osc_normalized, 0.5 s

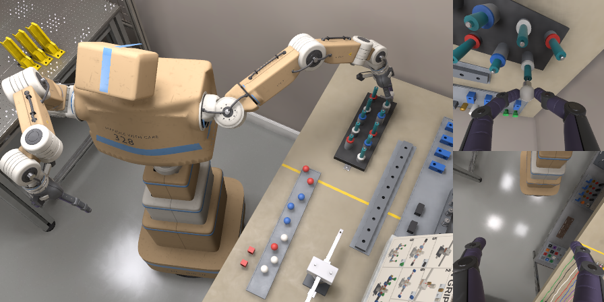R 387 -131 1257, 0 0 -100, 0 100 0, 126, tips 0 -74 146, 0 74 147. L -273 817 989, -1 43 -90, -100 -1 0, 17, tips 0 15 146, 0 -19 146. Base. Camera 778 477 2365, -48 -14 -87, -14 99 -8

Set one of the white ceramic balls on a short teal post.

[0.000, 0.000, 0.000, 0.000, 0.000, 0.000, -1.00, 0.000, 0.000, 0.000, 0.000, 0.000, 0.000, -0.012, 0.005, -0.047, 0.000, 0.000, 0.000, 0.96, 0.000, 0.000, 0.000, 0.000, 0.000, 0.000, 0.000, 0.000, 0.000]
